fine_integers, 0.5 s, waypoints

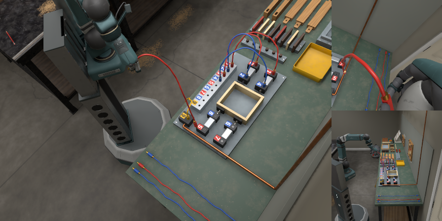R 229 -378 1355, 0 23 -97, 25 -94 -23, 2, tips 16 34 106, 18 58 109, 6 45 62. Base. Camera 326 -1014 2100, -3 50 -87, 96 -22 -16
22947,-37796,135521,-28850,-3631,-432,246,1645,3396,10647,1846,5802,10888,627,4483,6237,0,0,0

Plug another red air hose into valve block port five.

28526,-26756,135521,-27130,-7838,762,0,1891,5487,9351,2324,3615,9234,626,4434,6306,66,0,-9
